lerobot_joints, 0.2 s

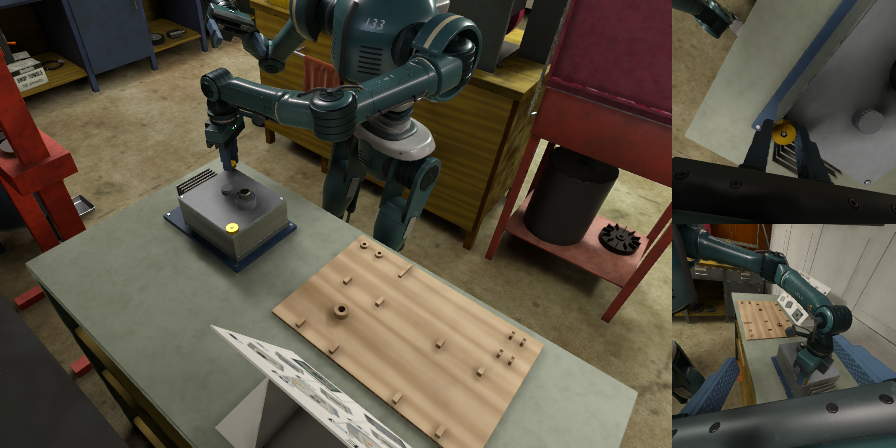R joints -1 43 34 135 -59 82 -57, 306 -212 347, 26 93 -25, 90 -14 41, 110. L joints 84 -2 -93 74 -95 85 -161, 444 -88 123, 0 0 -100, 84 54 0, 26. Torso joints 475. Base. Camera 869 782 800, -49 -54 -69, -76 65 3
{"right_j1.pos": -1.0, "right_j2.pos": 43.0, "right_j3.pos": 34.4, "right_j4.pos": 135.1, "right_j5.pos": -59.2, "right_j6.pos": 82.3, "right_j7.pos": -56.8, "right_grip.pos": 100, "left_j1.pos": 84.0, "left_j2.pos": -2.0, "left_j3.pos": -93.3, "left_j4.pos": 74.4, "left_j5.pos": -94.9, "left_j6.pos": 85.4, "left_j7.pos": -160.5, "left_grip.pos": 24, "t1.pos": 474.8, "forward.pos": 0.0, "left.pos": 0.0, "turn_left.pos": 0.0}

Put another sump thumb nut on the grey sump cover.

{"right_j1.pos": -1.0, "right_j2.pos": 43.0, "right_j3.pos": 34.4, "right_j4.pos": 135.1, "right_j5.pos": -59.2, "right_j6.pos": 82.3, "right_j7.pos": -56.7, "right_grip.pos": 100, "left_j1.pos": 84.0, "left_j2.pos": -1.9, "left_j3.pos": -93.3, "left_j4.pos": 74.6, "left_j5.pos": -95.2, "left_j6.pos": 85.0, "left_j7.pos": -160.4, "left_grip.pos": 38, "t1.pos": 474.8, "forward.pos": 0.0, "left.pos": 0.0, "turn_left.pos": 0.0}
